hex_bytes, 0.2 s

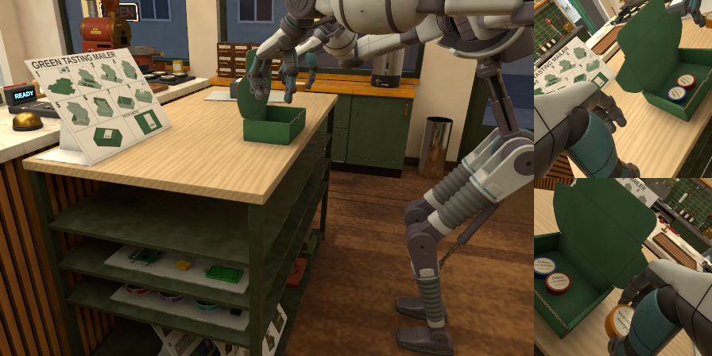R 118 236 1454, -1 100 1, -100 -1 1, 50, tips 22 22 153, 30 93 155, 6 93 154. L 24 192 1025, 0 100 0, 74 0 -68, 64, tips 21 -15 153, 30 -100 154, 5 -100 154. Base. Camera 1240, 0 39 92, 100 -1 0

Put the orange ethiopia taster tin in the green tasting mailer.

A0D8F08517F980A6B0B3B80080080080080080080080080080080080080080080075E800800800800800800800800800800800800
